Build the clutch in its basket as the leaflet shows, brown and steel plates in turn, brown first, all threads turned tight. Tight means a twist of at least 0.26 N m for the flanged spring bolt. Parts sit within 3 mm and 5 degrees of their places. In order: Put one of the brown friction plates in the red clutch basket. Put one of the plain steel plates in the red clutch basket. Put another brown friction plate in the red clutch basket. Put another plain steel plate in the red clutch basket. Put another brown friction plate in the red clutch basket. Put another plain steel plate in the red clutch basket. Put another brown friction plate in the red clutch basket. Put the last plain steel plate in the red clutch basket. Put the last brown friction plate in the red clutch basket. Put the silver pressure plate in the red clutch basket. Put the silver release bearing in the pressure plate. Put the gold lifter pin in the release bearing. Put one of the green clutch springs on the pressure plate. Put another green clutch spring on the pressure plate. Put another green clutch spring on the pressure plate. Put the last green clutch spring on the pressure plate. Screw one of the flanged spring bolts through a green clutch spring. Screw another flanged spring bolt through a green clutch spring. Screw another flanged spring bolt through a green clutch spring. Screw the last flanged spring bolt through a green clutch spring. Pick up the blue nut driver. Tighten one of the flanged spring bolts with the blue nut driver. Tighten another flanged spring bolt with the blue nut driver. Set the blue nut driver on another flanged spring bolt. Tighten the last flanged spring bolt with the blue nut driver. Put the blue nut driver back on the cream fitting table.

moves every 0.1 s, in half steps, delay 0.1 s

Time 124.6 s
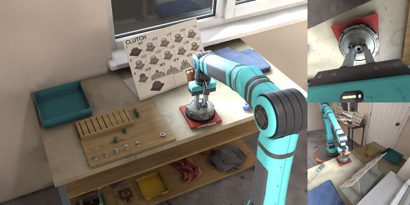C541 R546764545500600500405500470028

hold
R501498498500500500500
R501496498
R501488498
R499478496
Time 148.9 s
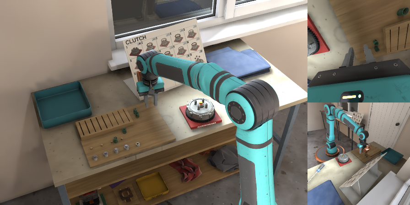C541 R487761542501600501405501470031

R440524496
R473514498
R490506499
hold
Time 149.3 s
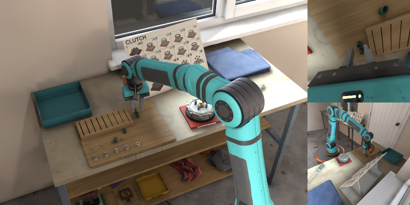C541 R474766541500600500405501470031

hold
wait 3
R503498499
R504498501
hold
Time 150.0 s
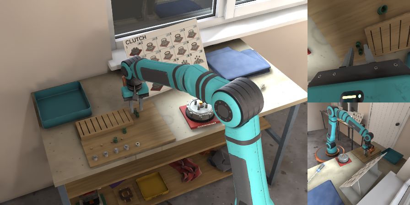C541 R474766541500600500405500470031

hold
R501496498
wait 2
R501506498
R503514499
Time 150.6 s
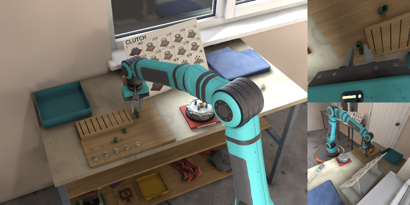C541 R474766541500600500405500470031

R502526501
R502532501
R500530500
R501524498
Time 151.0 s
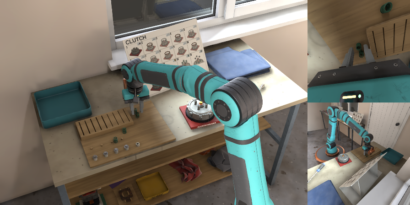C541 R474771542500600500405500470031

hold
hold
hold
hold
R501498498500500500470
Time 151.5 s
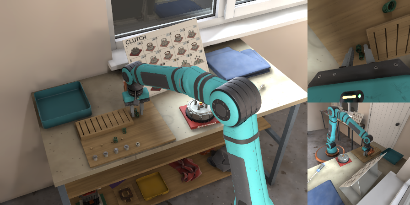C541 R474774542500600500405500470031

hold
hold
hold
R500494500
R500484500
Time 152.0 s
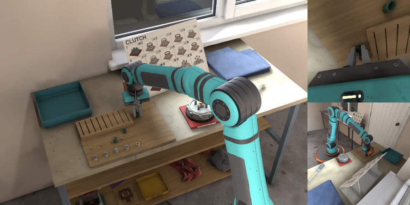C541 R474774542500600500405500470016

R506468500
R519446500500498500500
R546434500500492500500
R583432503500486500500
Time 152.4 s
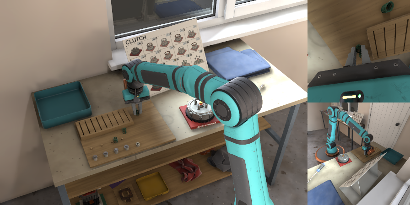C541 R476768542500600500405500469016

R620440506500480500500
R650450509500476500500
R666458509500474500500
R673462507501472498500
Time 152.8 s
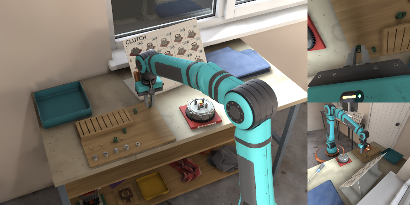C541 R496759543499600500409499459016

R675464504501472498500
R676470501501472498500
R674480495501472498500
R671488488501474498500
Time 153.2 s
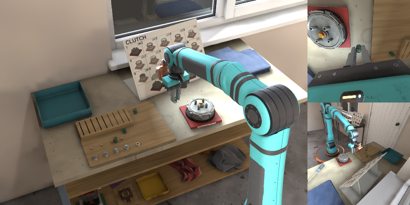C541 R521754544499600500416499446016

R652496484500476497500
R622502485500482497500
R580506490500486497500
R542504494
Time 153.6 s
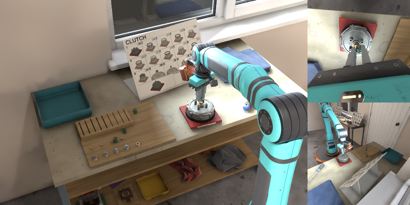C541 R547753542499600500424499435016

hold
hold
hold
hold
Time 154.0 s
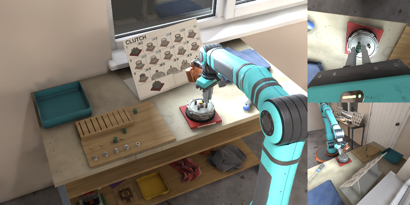C541 R553753542500600500426500432016

hold
hold
R498498496
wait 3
R499498499
R499502499
R500508497
R500516497
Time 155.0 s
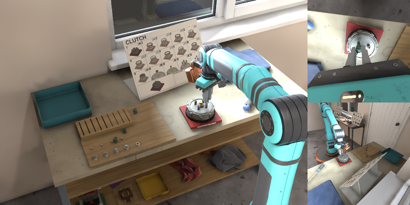C541 R552754542500600500426500432016

R500522497
R500528497
R500528497
R500524497
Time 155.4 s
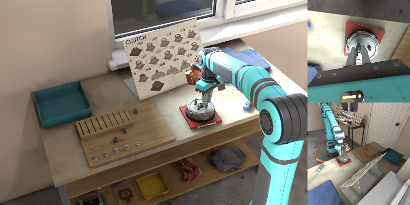C541 R552758542500600500426500432016

R501514499
hold
hold
hold
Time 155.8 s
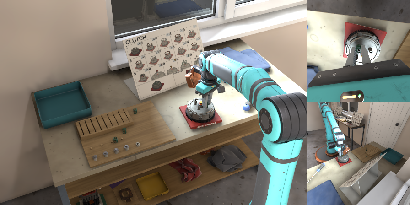C541 R552761542500600500426500432016

R500498497500500500510
R500498497500500500507
R500496497
R500488497
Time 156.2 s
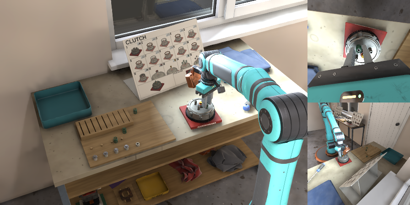C541 R552761542500600500426500432023

R496480499
R479468502
R454462506
R413466512
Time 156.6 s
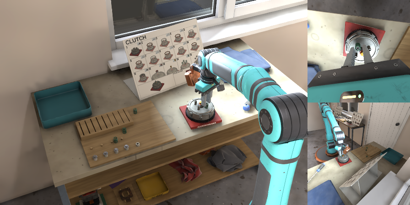C541 R550757542500600500426500432023

R376478517500500500507
R348492521
R332502520
R327512514
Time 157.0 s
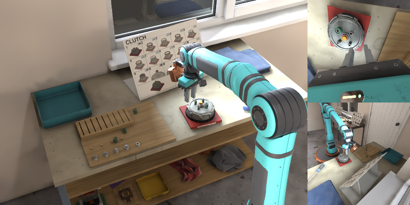C541 R527755546500600500426500432030

R325520510
R325526507
R325530505
R329532503
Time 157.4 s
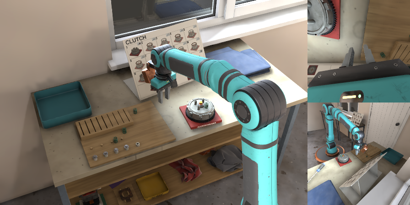C541 R498759548501600500426500432030

R340534503
R370534503
R405532503
R446520499
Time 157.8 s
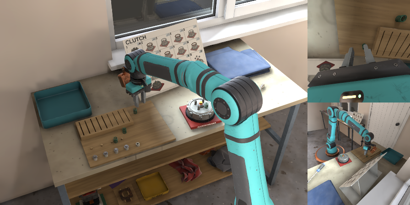C541 R476764548501600500426500432030

R476510500
hold
hold
hold
R501498499
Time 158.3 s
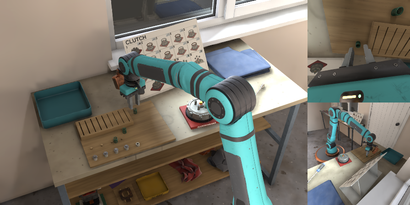C541 R471766548500600500426500432030

hold
hold
R503498500
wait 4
R500504497
R503514497
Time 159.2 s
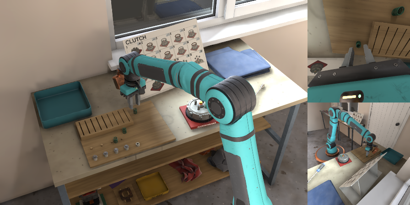C541 R471766549500600500426500432030

R503526497
R503534497
R501530499
R501524499
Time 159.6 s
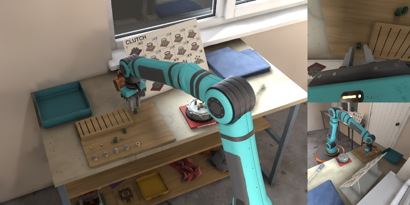C541 R472770548500600500426500432030

hold
hold
hold
hold
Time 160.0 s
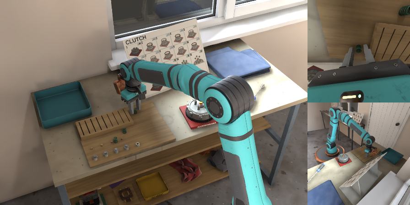C541 R472774548500600500426500432030

R501498499500500500470
hold
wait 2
R499492499
R499484499
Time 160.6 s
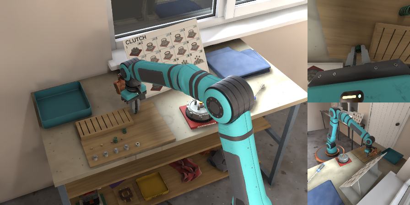C541 R472774548500600500426500432016

R506468497500502500500
R518448498500506500500
R545436495500514500500
R583432491500526500500
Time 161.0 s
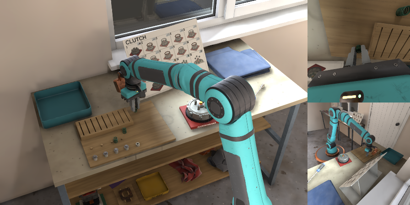C541 R473768548500600500425500434016

R621440488500538500500
R651450487501548498500
R667458485501552498500
R673462485501554498500
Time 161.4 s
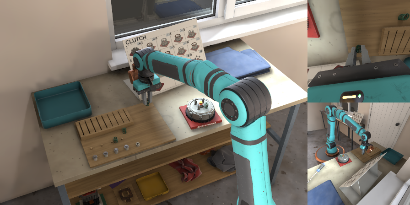C541 R493759547499600500412499452016

R674466488501556498500
R675470495501556498500
R674478506501554498500
R670486517500554498500
